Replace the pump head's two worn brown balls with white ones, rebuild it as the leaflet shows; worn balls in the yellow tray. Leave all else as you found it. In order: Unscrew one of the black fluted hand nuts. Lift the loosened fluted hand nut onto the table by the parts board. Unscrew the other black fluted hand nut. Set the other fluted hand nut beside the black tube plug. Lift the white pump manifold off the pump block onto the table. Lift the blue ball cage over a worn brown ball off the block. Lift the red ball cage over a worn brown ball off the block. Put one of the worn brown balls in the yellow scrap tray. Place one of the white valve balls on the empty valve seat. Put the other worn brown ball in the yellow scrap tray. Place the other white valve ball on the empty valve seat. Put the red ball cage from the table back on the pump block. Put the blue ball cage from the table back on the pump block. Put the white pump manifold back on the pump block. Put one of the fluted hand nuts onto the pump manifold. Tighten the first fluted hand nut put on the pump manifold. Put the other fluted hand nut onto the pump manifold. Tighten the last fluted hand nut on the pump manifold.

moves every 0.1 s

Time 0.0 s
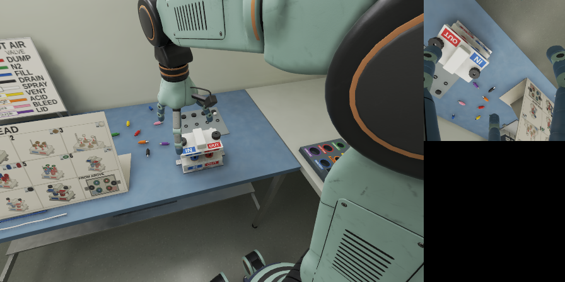C547 R476582342500600500413500451142t500418647i571541647m429541647e530509274 E471547

hold
E510503
E533511
E559520
E573525
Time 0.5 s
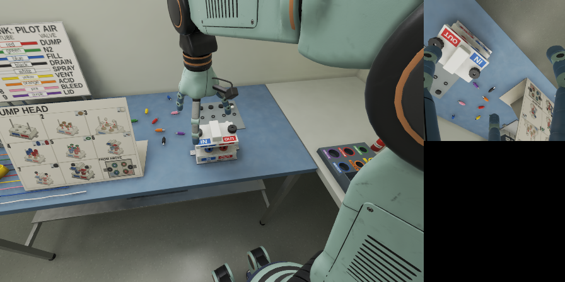C549 R493581345500600500407500465142t500418647i571541647m429541647e536508269 E480550

E563522
hold
hold
hold
hold
hold
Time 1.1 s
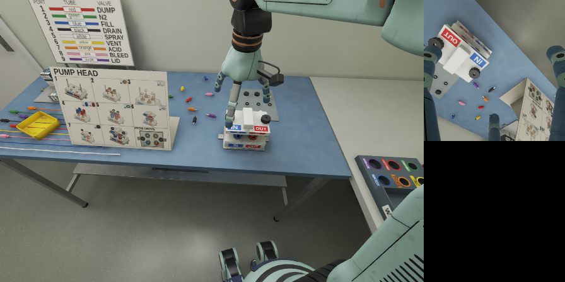C553 R513580344500600500402500482142t500418647i571541647m429541647e543507263 E490553

hold
hold
R503502502500509500500t500511500i491495500m509495500
R507504505500520500500t500512500i490494500m510494500
R511506508500531500500t500511500i490495500m510495500
R513508509500540500500t500507499i491495499m509495499
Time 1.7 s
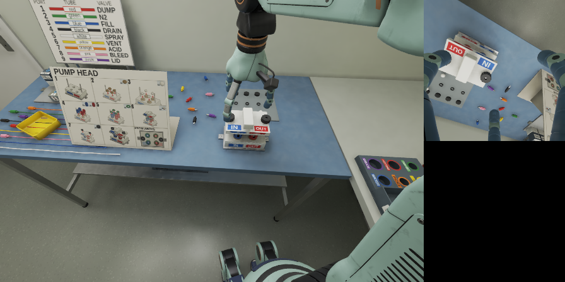C553 R516582347500600500401500517123t500430647i560535647m440535647e543507264 E490553

R515509510500545500500t500506500i491495500m509495500
R515510511500547500500t500505500i491494500m509494500
R516510512500548500500t500506500i490494500m510494500
R516509511500547500500t500507500i490494500m510494500
R515509511500546500500t500508500i490494500m510495500
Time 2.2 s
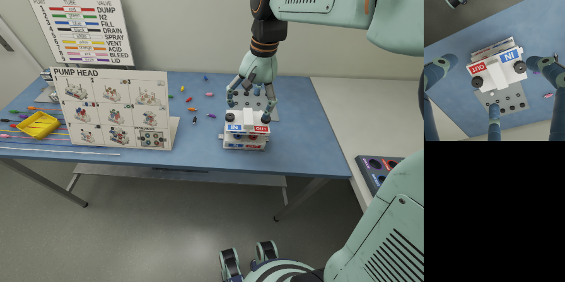C553 R525587353500600500451500587095t500440647i546526647m454526647e543509268 E490553

R515509511500546500500t500508500i490494500m510494500
R516509511500547499500t500508500i490494500m510494500
R516509510500547499500t500508500i490494500m510494500
R516510510501547500500t500509500i489494500m511494500
R515509511501547500500t500511500i490494500m510494500
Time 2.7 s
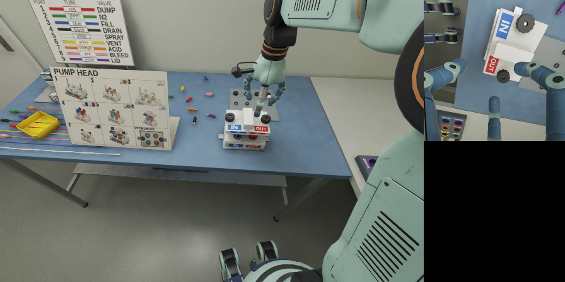C553 R533593359500600500537500593064t500453647i532518647m468518647e543510273 E490553

R516509511500547500500t500512500i495497500m505497500
R516510511500547500500t500512500i496498500m504498500
R515510511500547500500t500512500
R515509511500547500500t500508498i487493496m513493496
R515508510500545500500t500504500i499499500m501499500
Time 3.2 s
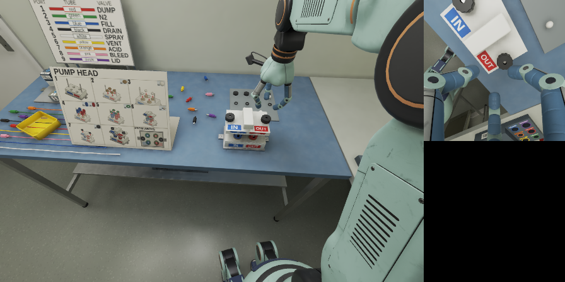C553 R542598365500600500595501530039t500469646i522513646m478513646e545513279 E490553

R514508510500542500500
R511506508500532499500
R507505504500521499500t500501500
R503502502500511500500i501501500
hold
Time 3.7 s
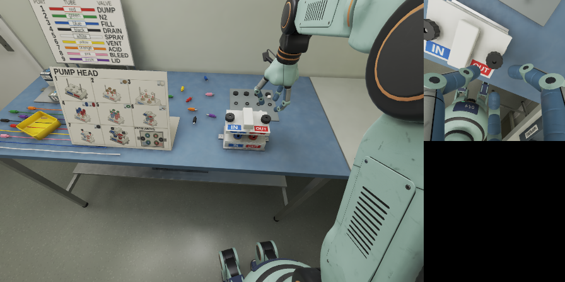C553 R546600368500600499599500487043t500470647i526515647m474515647e546515283 E490553

R500500500
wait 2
R501500500
R501500499 B501501500
R501500499
R501500499 B501502500
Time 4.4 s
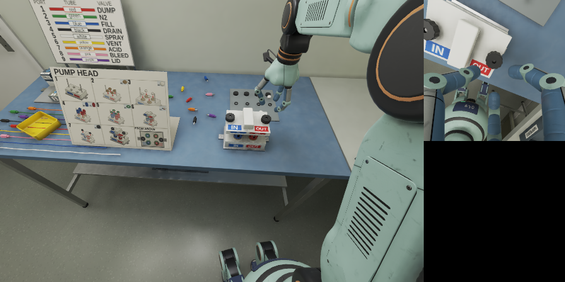C553 R546600368500600500599500487043t500470647i526515647m474515647e546515283 E490553

R503500499 B502502500
R504500498 B503503500
R504500498 B503503500
R504500498 B503504500
R505500497 B503504500
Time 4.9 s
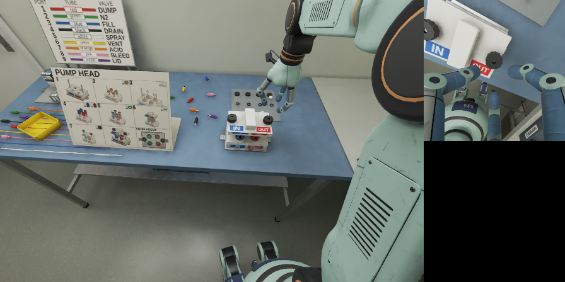C553 R548600367500600500599500487043t500470647i526515647m474515647e546514282 E490553

R505500497 B504505500
R506500497 B504505500
R506500497 B505506500
R507500496 B505506500
R507500495 B506507500
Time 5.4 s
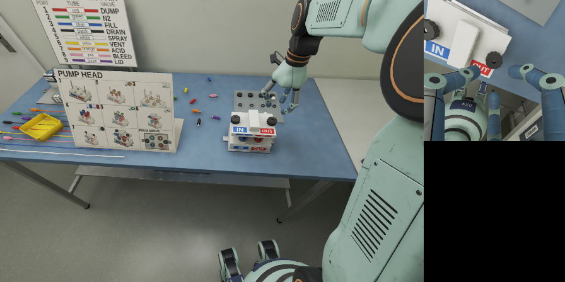C553 R552600365500600500599500487043t500470647i526515647m474515647e547514281 E490553

R508500495 B506507500
R508500495 B506508500
R509500495 B506508500
R510500494 B507509500
R510500495 B508509500
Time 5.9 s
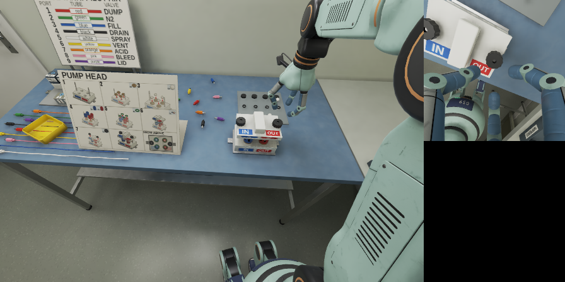C553 R556600362500600500599500487043t500470647i526515647m474515647e548512279 E490553

R510500495 B508509500
R510500494 B508509500
R512500493 B508510500
R512500493 B508510500
R511500494 B509511500
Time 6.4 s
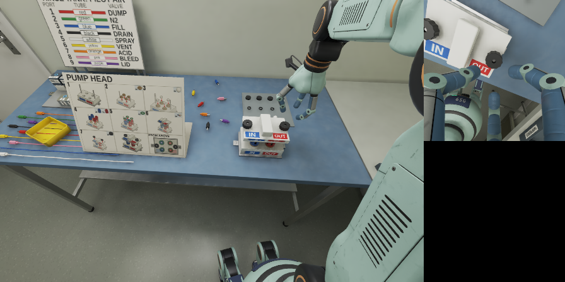C553 R562600359500600500599500487043t500470647i526515647m474515647e549511276 E490553

R512500493 B509511500
R513501493 B509511500
R514500493 B510512500
R514500492 B510512500
R512500493500500499500 B510512500
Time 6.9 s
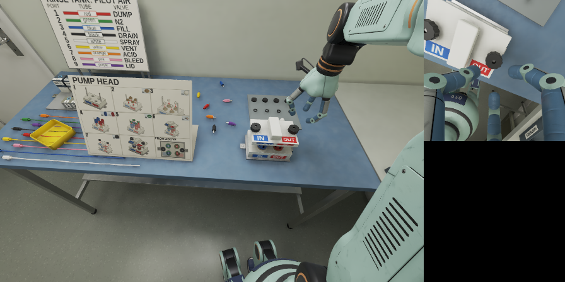C553 R570600355500600500599500487043t500470646i526515647m474515647e550510274 E490553

R514500492 B510512500
R514500492 B510512500
R514500492500500500500 B511513500
R514500492 B511513500
R515500492 B511513500
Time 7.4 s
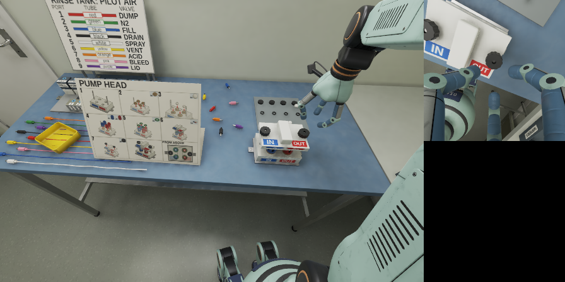C553 R577600351500600500599500487043t500470646i526515647m474515647e551510271 E490553

R515500492 B511513500
R514500492 B511513500
R515500491 B511514500
R515500491 B511514499
R515500491 B511514499
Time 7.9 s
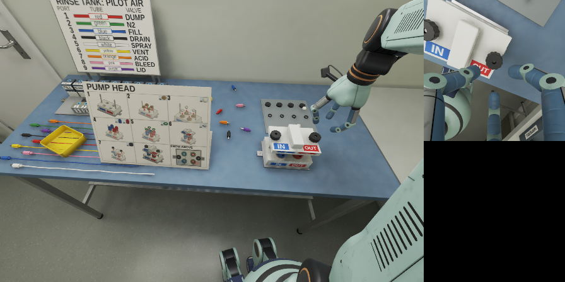C553 R586600346500600500599500487043t500470646i526515647m474515647e552509270 E490553

R515500492 B511513500
R516500492 B511513501
R516500491 B511513500
R515500491 B511514500
R514500492 B511514500
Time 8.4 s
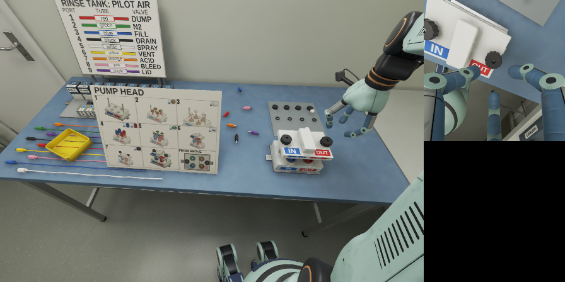C553 R594600341500600500599500487043t500470646i526515647m474515647e553509269 E490553

R514500492 B511514500
R515501491 B511513500
R516501491 B511513500
R516500492 B511513500
R514499492 B511513500
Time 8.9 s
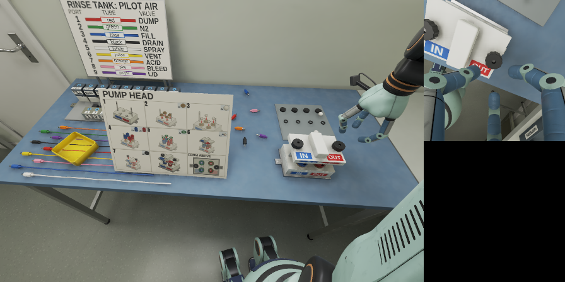C553 R602600337500600500599500487043t500470646i526515647m474515647e555509269 E490553

R514500492 B511513500
R515500492 B511513500
R514500492 B510513500
R513500492 B510512500
R513500492 B510512500
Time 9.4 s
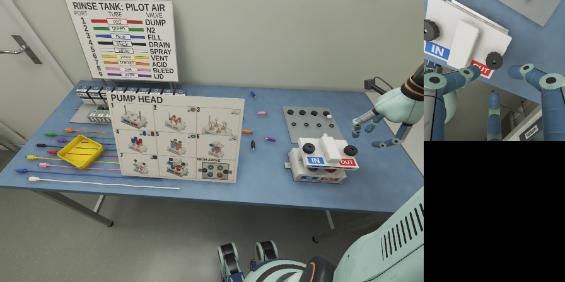C553 R610600332500600500599500487043t500470646i526515647m474515647e557509269 E490553

R514500493 B510512500
R513500493 B510512500
R512500493 B510511500
R513500493 B509511499
R513500493 B509511499
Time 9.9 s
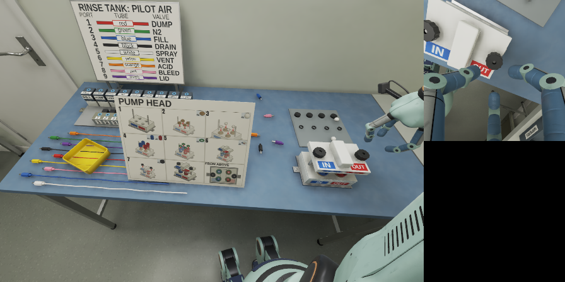C553 R617600328500600500599500487043t500470646i526515647m474515647e559509269 E490553

R512500493 B508511500
R511500494 B508510501
R511500494 B508509500
R511500494 B508509500
R510500494 B508509500
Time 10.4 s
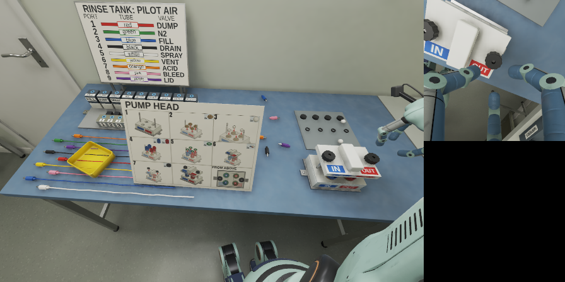C553 R624600325500600500599500487043t500470646i526515647m474515647e562510269 E490553

R509500495 B507509500
R509500495 B507508500
R509500495 B506508500
R508500495 B506507500
R507500496 B506507500
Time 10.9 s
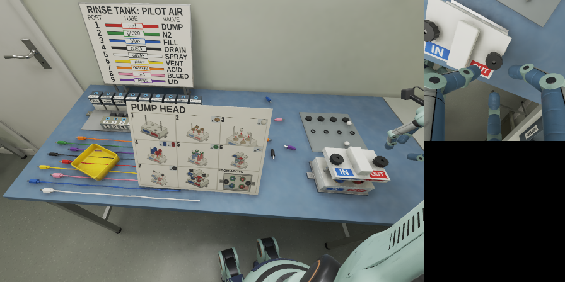C553 R628600322500600500599500487043t500470646i526515647m474515647e564510270 E490553

R507500496 B505506500
R507500496 B505506500
R506500496 B504505500
R505500497 B504505500
R505500497 B504505500
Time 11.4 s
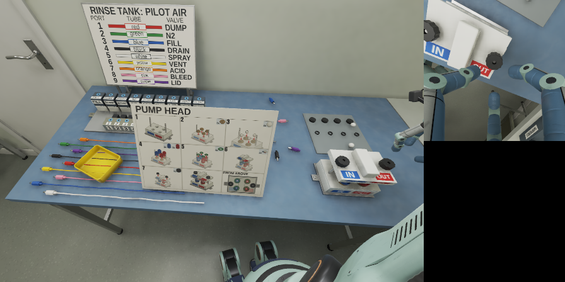C553 R632600320500600500599500487043t500470647i526515647m474515647e565510270 E490553

R505500498 B503504500
R504500498 B503503500
R504500498 B503503500
R503500499 B502503500
R502500499
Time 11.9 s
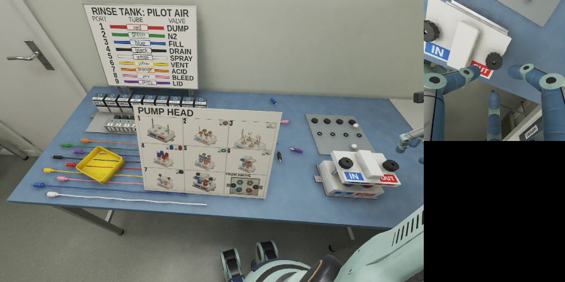C553 R634600319500600500599500487043t500470647i526515647m474515647e566511270 E490553

B501501500
R502500499
B501501500
R500500500
hold
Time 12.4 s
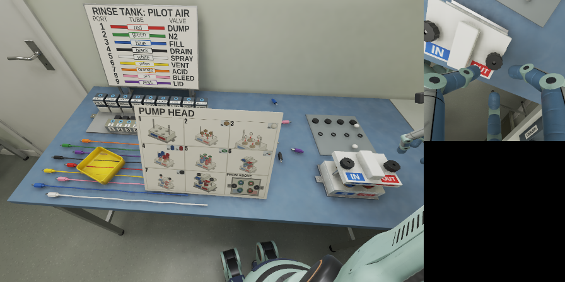C553 R634600319500600500599500487043t500470646i526515647m474515647e567511270 E490553

hold
hold
hold
R500509500
R500518499
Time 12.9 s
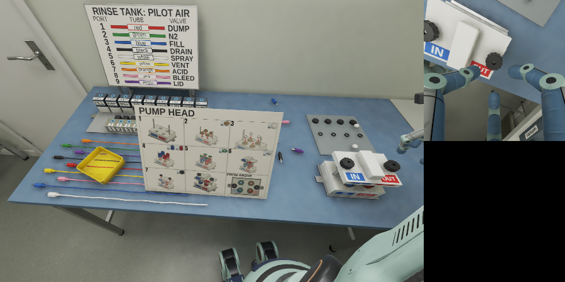C553 R635602319500600500599500487043t500470646i526515647m474515647e567511271 E490553

R501524499
R501526499
R500526500
R500522500
R500517500
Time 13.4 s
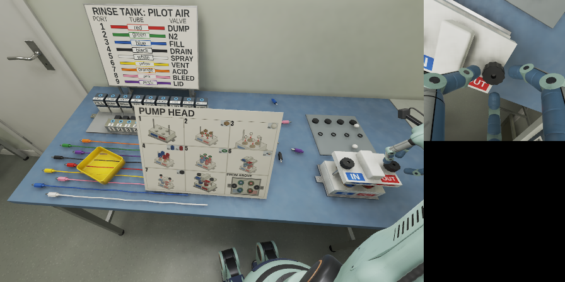C553 R635615319500600499599500487043t500470646i526515647m474515647e571513273 E490553

R500511500
R500505500
hold
hold
Rt500505500i495497500m505497500
hold
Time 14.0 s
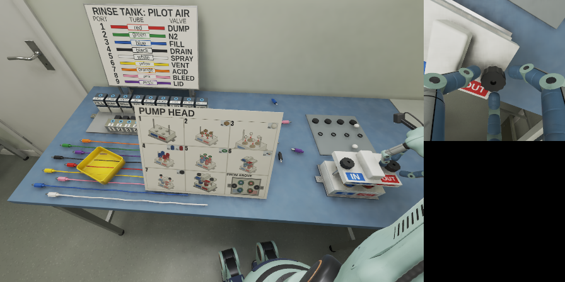C553 R635618319500600500599500487042t500471646i525515647m475514647e571514274 E490553

Rt500505500
Rt500505500i495497500m505497500
Rt500499500i495497500m505497500
Rt500499500m501500500
Rt500506498i494497497m507496497
Rt500515494i485492492m517491491
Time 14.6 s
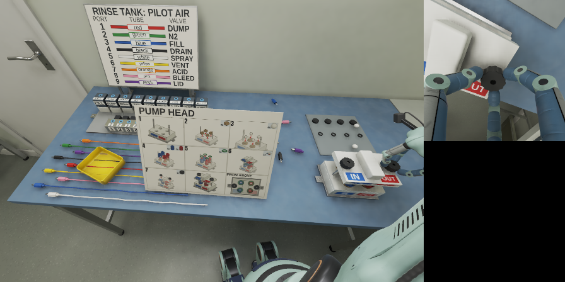C553 R635618319500600500599500487033t500474647i520511647m479512648e571514274 E490553

Rt500521491i477487485m525486485
Rt500516493i481489489m521488489
Ri482489490
Rt500517492i480488488m522487487
Rt500520491i477486486m525486485
Rt500522490i475485484m527485483
hold
R500500500500498500500
R500500500500488500500t500521490m527484483
R500499500501475500500
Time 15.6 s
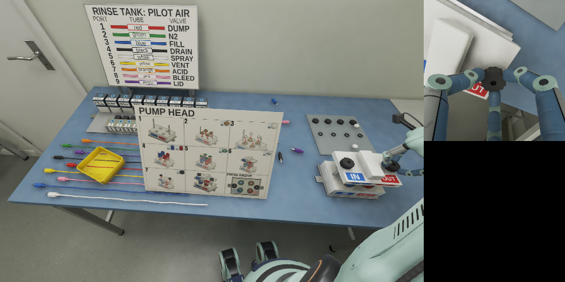C553 R635618319500600500600500495028t500477646i518511646m481512646e572514274 E490553

R500499500501462500500
R500500500500452499500
R499500501500448499500
R499499500500447500500
R500499500500447500500
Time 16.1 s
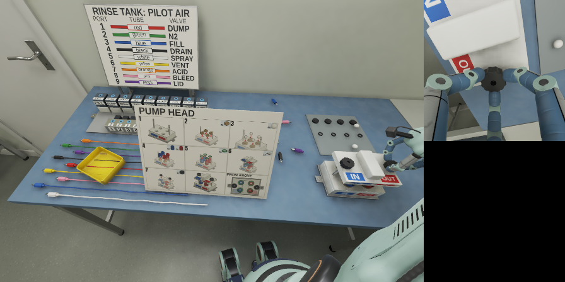C553 R634618319500600500569500572028t500477646i518511646m481512646e571513274 E490553

R499500500500447500500
R499499500500447500500
R499499500500447500500
R499500500500448500500
R500499500500447499500
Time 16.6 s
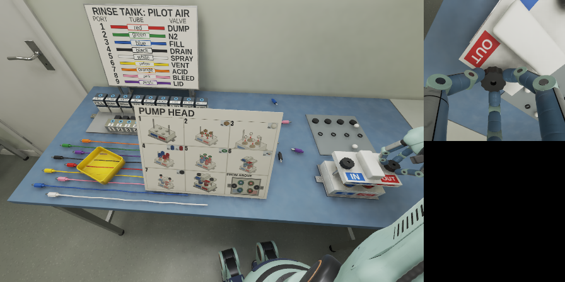C553 R634618319500600500478500598028t500477646i518511646m481512646e571513274 E490553

R500499499500447500500
R500499499500448500500
R500500499500448500500
R500499499500448500500
R500499499500448500500
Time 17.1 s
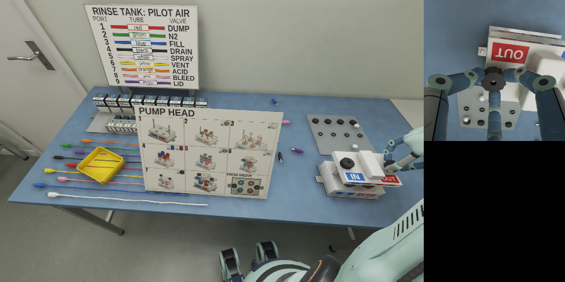C553 R634618318500600500406500535028t500477646i518511646m481512646e571513274 E490553

R500500499500449500500
R500499499500457500500
R500499500500468500500
R500500500500483500500
R500500500501494500500
